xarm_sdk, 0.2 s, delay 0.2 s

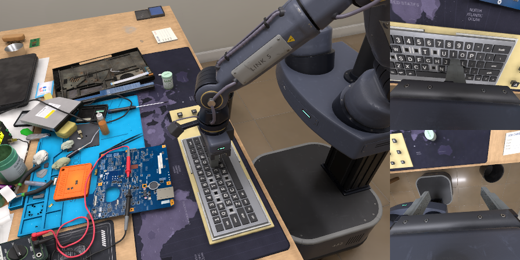R 391 -318 305, 0 0 -100, 0 -100 0, 110. L 499 167 33, 0 0 -100, 0 -100 0, 0. Base. Camera 634 619 596, -15 -71 -69, -97 26 -6
right.set_servo_cartesian([391.0, -317.9, 304.6, -179.9, 0.1, 0.0])
right.set_gripper_position(850)
left.set_servo_cartesian([498.8, 166.7, 32.7, -180.0, -0.2, 0.0])
left.set_gripper_position(0)
base.move(0.0, 0.0, 0.0)

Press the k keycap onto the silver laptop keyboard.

right.set_servo_cartesian([392.4, -317.2, 304.9, -180.0, 0.1, 0.0])
left.set_servo_cartesian([498.5, 154.9, 49.1, -179.9, 0.0, 0.0])
left.set_gripper_position(232)
